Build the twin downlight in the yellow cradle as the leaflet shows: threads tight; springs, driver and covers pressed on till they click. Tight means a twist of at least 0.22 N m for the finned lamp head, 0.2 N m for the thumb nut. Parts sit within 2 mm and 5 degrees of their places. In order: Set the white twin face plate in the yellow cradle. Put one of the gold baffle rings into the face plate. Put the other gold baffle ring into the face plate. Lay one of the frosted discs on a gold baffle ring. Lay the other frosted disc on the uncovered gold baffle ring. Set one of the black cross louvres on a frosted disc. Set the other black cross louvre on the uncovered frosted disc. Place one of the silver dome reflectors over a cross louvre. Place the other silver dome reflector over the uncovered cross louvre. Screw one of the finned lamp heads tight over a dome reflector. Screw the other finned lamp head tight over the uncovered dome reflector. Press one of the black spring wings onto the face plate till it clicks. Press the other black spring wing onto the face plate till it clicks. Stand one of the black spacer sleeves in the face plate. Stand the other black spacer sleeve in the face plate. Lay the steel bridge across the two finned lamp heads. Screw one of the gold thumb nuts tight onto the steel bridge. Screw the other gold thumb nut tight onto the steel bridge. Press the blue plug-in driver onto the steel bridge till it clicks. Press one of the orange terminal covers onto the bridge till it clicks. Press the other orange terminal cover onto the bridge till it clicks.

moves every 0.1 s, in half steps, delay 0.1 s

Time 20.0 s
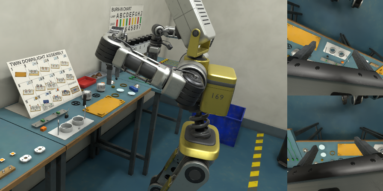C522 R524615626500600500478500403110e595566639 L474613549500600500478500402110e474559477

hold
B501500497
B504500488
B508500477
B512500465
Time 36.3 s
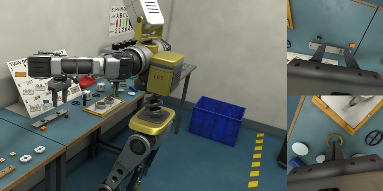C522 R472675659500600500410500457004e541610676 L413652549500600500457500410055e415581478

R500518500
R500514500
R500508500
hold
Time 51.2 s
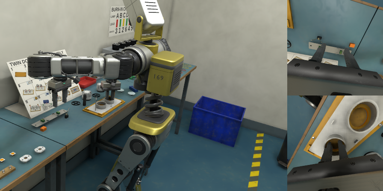C522 R466676624499600500410499457009e516610675 L413652549500600500457500410055e415581478

R500500500499500498504
R500492500
R498470501
R498444501
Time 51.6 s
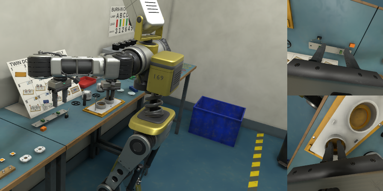C522 R466674624500600499410500457013e516610675 L413652549500600500457500410055e415581478

R500418500
R503404507e498454516
R507406529
R512428553500500500540
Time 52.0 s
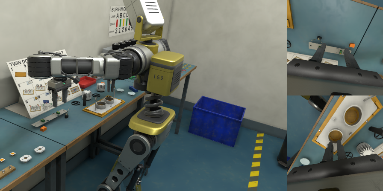C522 R466656625500600500410499456013e516603678 L412652549500600500457500410055e415581478

R519474581500500500540
R522514601500500500540
R524532609500500500515
R524536609502500499500
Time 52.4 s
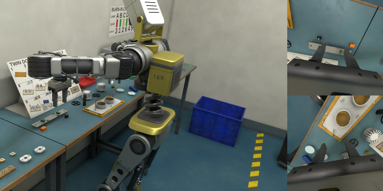C522 R470652644499600499410499457061e530594681 L413652549500600500457500410055e415581478

R523536607
R524536604
R522534601
R520536589
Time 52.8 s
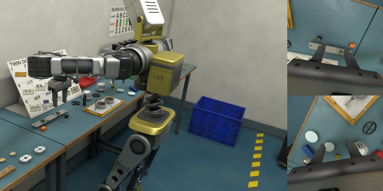C522 R476660667500600500410500457061e544590681 L413652549500600500457500410055e415581478

R514542563
R508546536
R502544516
R500536506
